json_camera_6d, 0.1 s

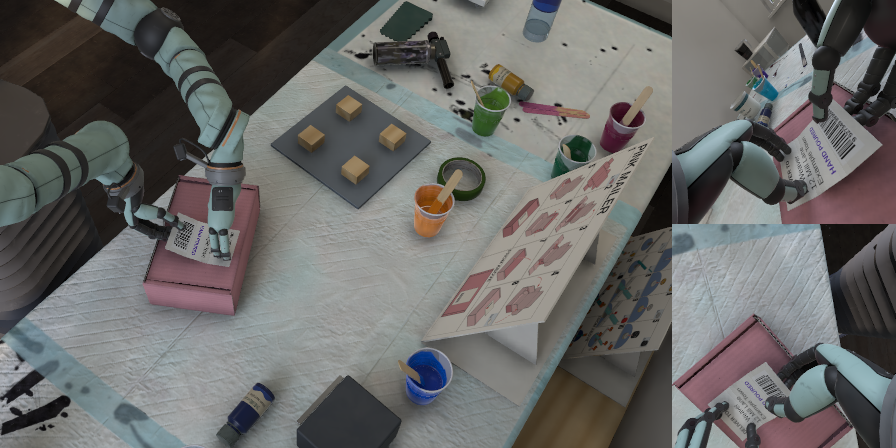R -275 10 1170, 81 41 43, -58 42 70, 18, tips 13 24 104, 18 55 105, 3 54 105. L -196 30 1185, -5 60 80, -5 -80 60, 36, tips 13 -15 104, 18 -63 105, 3 -64 105. Base. Camera 1089, 5 -57 -82
{"right": {"position": [-0.275, 0.010, 1.170], "rotation": [-0.104, 0.814, -0.572, -0.584, 0.416, 0.697], "gripper": 0.018, "thumb": [0.013, 0.024, 0.104], "index": [0.018, 0.055, 0.105], "middle": [0.003, 0.054, 0.105]}, "left": {"position": [-0.196, 0.030, 1.185], "rotation": [-0.998, 0.014, -0.068, -0.053, -0.798, 0.600], "gripper": 0.036, "thumb": [0.013, -0.015, 0.104], "index": [0.018, -0.063, 0.105], "middle": [0.003, -0.064, 0.105]}, "base": [0.000, 0.000, 0.000]}

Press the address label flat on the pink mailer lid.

{"right": {"position": [-0.283, 0.008, 1.170], "rotation": [-0.104, 0.814, -0.572, -0.585, 0.415, 0.696], "gripper": 0.017, "thumb": [0.013, 0.024, 0.104], "index": [0.018, 0.055, 0.105], "middle": [0.003, 0.054, 0.105]}, "left": {"position": [-0.196, 0.034, 1.191], "rotation": [-0.998, 0.013, -0.067, -0.051, -0.792, 0.608], "gripper": 0.037, "thumb": [0.012, -0.014, 0.104], "index": [0.018, -0.063, 0.105], "middle": [0.003, -0.064, 0.105]}, "base": [0.000, 0.000, 0.000]}
